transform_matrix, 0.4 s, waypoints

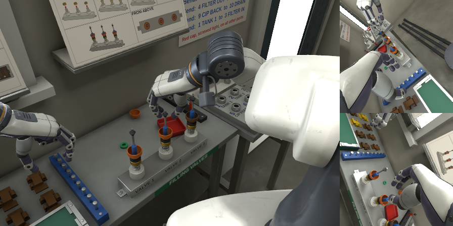R 455 119 1065, 24 3 -97, 27 96 10, 21, tips 15 29 124, 24 65 125, 6 65 125, -10 40 66, -21 39 60. L 339 380 1038, 0 0 -100, -48 88 0, 53, tips 15 -13 124, 24 -81 125, 7 -81 125, -10 -40 66, -21 -39 60. Base. Camera -88 152 1484, 79 -6 -61, -8 -100 0
right matrix: -0.930 0.274 0.243 0.455 0.290 0.956 0.032 0.119 -0.224 0.101 -0.969 1.065; gripper: 0.021; thumb: 0.015 0.029 0.124; index: 0.024 0.065 0.125; middle: 0.006 0.065 0.125; ring: -0.010 0.040 0.066; little: -0.021 0.039 0.060
left matrix: -0.876 -0.482 -0.001 0.339 -0.482 0.876 0.000 0.380 0.001 0.000 -1.000 1.038; gripper: 0.053; thumb: 0.015 -0.013 0.124; index: 0.024 -0.081 0.125; middle: 0.007 -0.081 0.125; ring: -0.010 -0.040 0.066; little: -0.021 -0.039 0.060
base: 0.000 0.000 0.000

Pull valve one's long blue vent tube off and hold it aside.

right matrix: -0.949 0.200 0.243 0.454 0.219 0.974 0.056 0.207 -0.225 0.106 -0.968 1.039; thumb: 0.015 0.028 0.125; index: 0.023 0.065 0.125; ring: -0.010 0.041 0.066
left matrix: -0.878 -0.478 -0.002 0.338 -0.478 0.878 0.000 0.380 0.002 0.001 -1.000 1.038; ring: -0.010 -0.040 0.067
